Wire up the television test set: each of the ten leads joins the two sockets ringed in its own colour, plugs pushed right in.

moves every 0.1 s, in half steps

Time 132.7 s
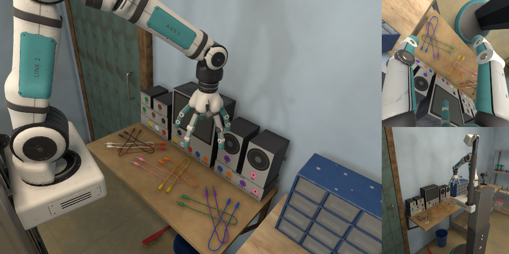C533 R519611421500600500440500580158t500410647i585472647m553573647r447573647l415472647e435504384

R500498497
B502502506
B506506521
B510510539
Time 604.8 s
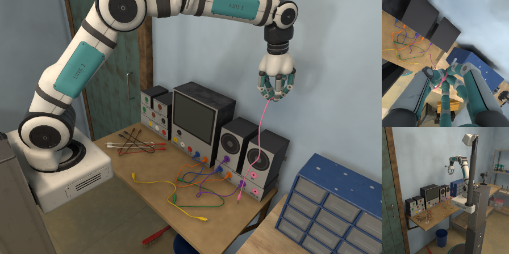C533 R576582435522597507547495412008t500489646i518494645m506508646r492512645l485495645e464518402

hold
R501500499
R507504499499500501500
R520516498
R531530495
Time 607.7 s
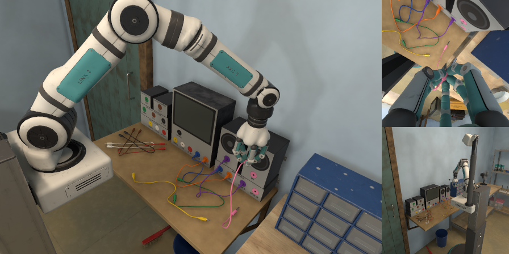C533 R558637415500600500548500412008t500489646i518494645m506508646r492512645l485495645e471523398

R457560472500504500500
R454562475500506500500
R452564476500506500500
R451564478500506500500
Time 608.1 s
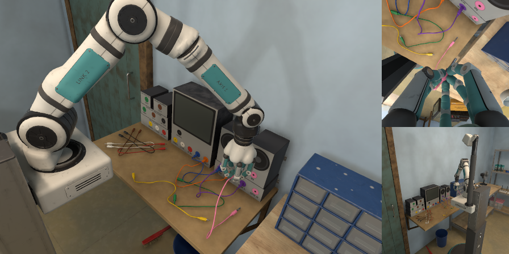C533 R549651409500600500544500410008t500489646i518494645m506508646r492512645l485495645e471523396

R451564481500506500500
R452564485500506500500
R455566488500506500500
R462572489500506500500
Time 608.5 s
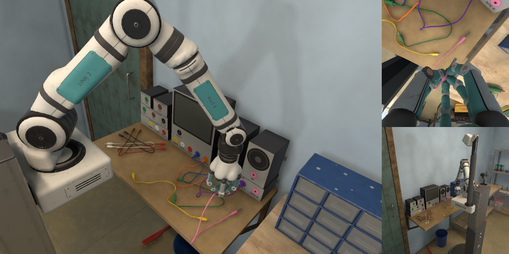C533 R539666406500600500540500408008t500489646i518494645m506508646r492512645l485495645e474525396

R472576494500506500500
R482578498500506500500
R496578501500506500500
R507578502t500515490i482506488m487483485r512483487l519508487
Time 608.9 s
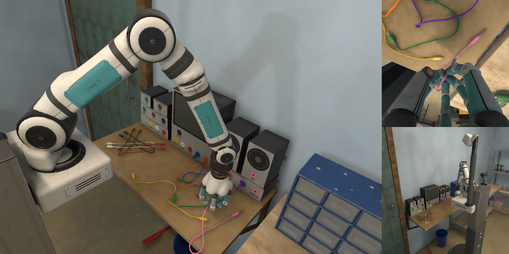C533 R535684405499600500536500407008t500489646i518494645m506508646r492512645l485495645e482534397

R515578505
R525570509t500517489i480507486m486481483r514481485l521508485
R534558515t500519487i477508484m484478480r515479482l524509483
R536532521t500520487i476508483m483478479r516478481l525510482
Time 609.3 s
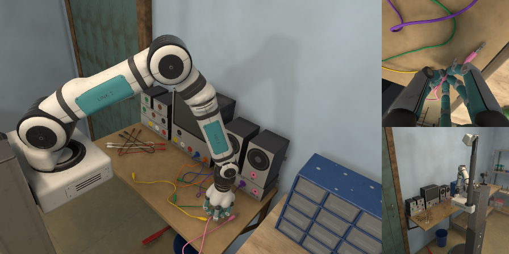C533 R541700408499600500535500406007t500489646i518494645m506508646r492512645l486495645e492548400

R533506523
R522494517t500517489i479507485m485480482r514480484l521509485
R510496507t500514491i484505489m488484486r511484488l517507489
R501504501
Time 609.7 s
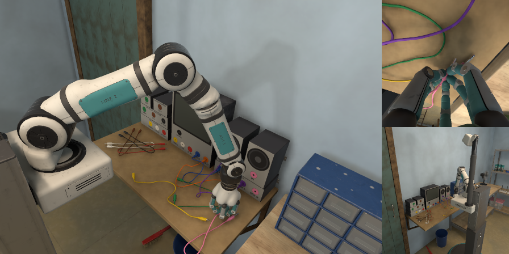C533 R547701411499600500535500407008t500489646i518494645m506508646r492512645l486495645e493552401

R497512500
R497514500
R499512499
hold
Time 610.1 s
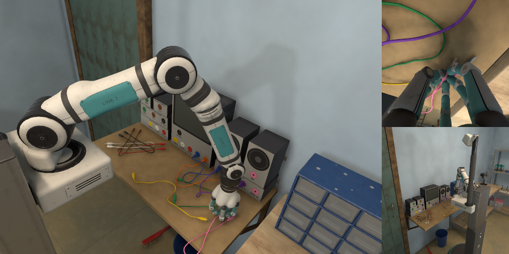C533 R547704411499600500536500407008t500489646i518494644m506508646r492513645l485495645e494554402

R500502500t500516490i481506488m487481484r513481485l520508486
Rt500518489i479507486m485479482r515479483l523508484
Rt500519487i477508484m484477479r516477480l525509481
R499498499
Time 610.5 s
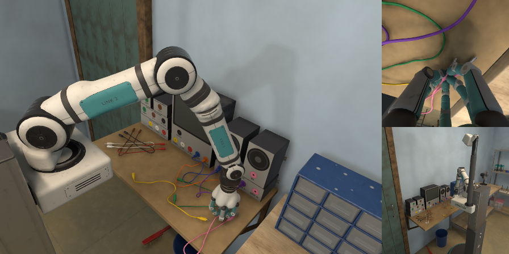C533 R547704411500600500536501407007t500490646i518494644m505508646r492512645l485495645e494554402

hold
Rl525509482
hold
R499498499
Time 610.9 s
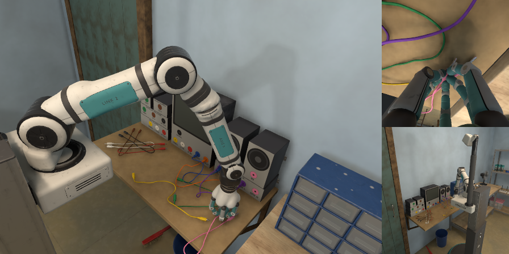C533 R547703411500600500536500407007t500490646i518494644m506508646r492512645l486495645e494554402

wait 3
Rt500518488i478508485m484478480r516479482l524509483
Rt500509495i489504494m492489492r508489493l512504493
Rt500499500i501500500m499500500r500499500l501500500
Rm500501500r499500500l499500500
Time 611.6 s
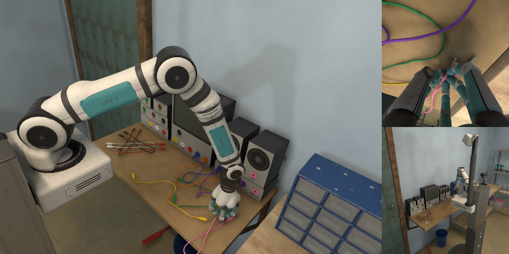C533 R547703411500600500536500407009t500488646i518494645m506509646r492513646l485494646e494554402

Ri501500500
Rt500500499i501500500m500500499r500500499l500500499
R497498500t500499499i502499500m501501499r499501499l499500499
Rt500494499i506498500m504505499r497504499l495499499
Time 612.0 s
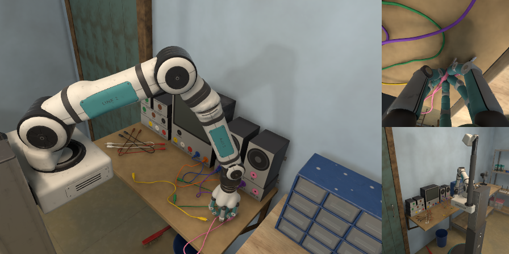C533 R547704411500600500535500407013t500487646i519494644m507510646r491514646l483494646e494554402

Rt500487500i513496502m509511500r493508500l490497500
Rm508511501
Rt500493501i507498501m505507501r496504501l494499501
Ri502500501m502503501r499501501l499500501
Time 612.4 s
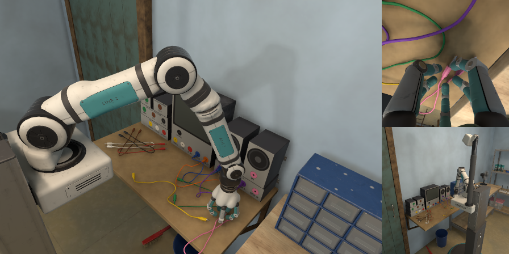C533 R547703411500600500535500407035t500475646i531490646m515520646r485521646l474491646e494554402

Ri499500501
Ri498501500
R500500500i497501500
Ri497501500
R497496500i497501500
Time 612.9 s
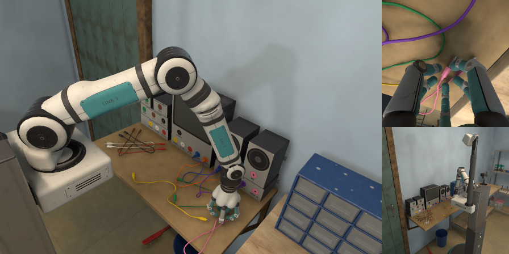C533 R547704411500600500535500407036t500474647i528491647m515521647r485521646l475492646e494554402

R497488500i497501500
R497482500i497501500
R497470500
R497456500
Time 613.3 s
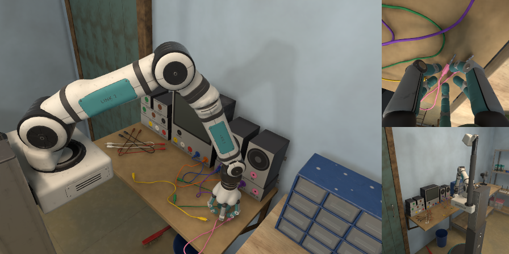C533 R547699412500600500535500407036t500474647i525492647m515521647r485521646l475492646e493551401

R499446499
R499444499
R497458500
hold
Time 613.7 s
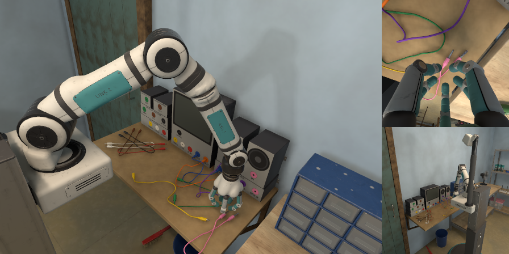C533 R547689412500600500535500407036t500474647i525492647m515521647r485521646l475492646e489543401

R499496499
hold
hold
hold
R496500499500498497500t500504500i496501500m498497500r502497500l503501500
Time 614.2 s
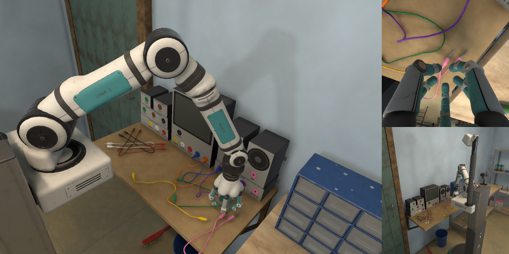C533 R547689411500600500535500407036t500474647i525492647m515521647r485521646l475492646e489543401

R493500496500496492500t500507500i493502500m496494500r504494500l506502500
R486502488503490480500t500505500i495502500m497496500r506492500l509503500
R479504481503486472500t500505500i495502500m497496500r503496500l505502500
R471506473501484463500t500505500i495502500m497496500r503496500l505502500
